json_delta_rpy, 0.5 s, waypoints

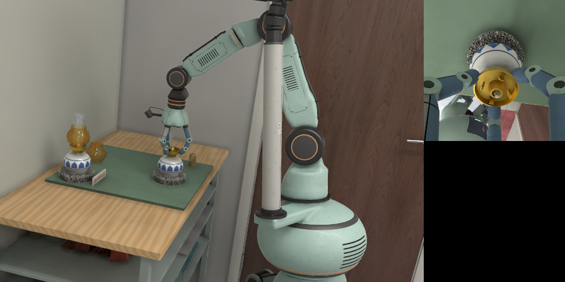R 331 240 121, 0 0 -100, 30 -95 0, 47, tips 0 -28 145, 28 16 146, -29 17 146. Base. Camera -903 1182 640, 71 -64 -29, -64 -76 12

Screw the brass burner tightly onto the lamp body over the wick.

{"arm": {"position": {"x": 2.1, "y": -1.1, "z": -1.6}, "rotation": {"roll": -0.2, "pitch": 0.4, "yaw": -52.1}, "grip": 0.23, "thumb": {"thumb_x": 0.0, "thumb_y": 23.4, "thumb_z": -11.0}, "index": {"index_x": -32.7, "index_y": -15.2, "index_z": -17.5}, "middle": {"middle_x": 31.8, "middle_y": -17.2, "middle_z": -17.5}}, "base": {"forward": -0.1, "left": 0.1, "turn_left": 0.0}}
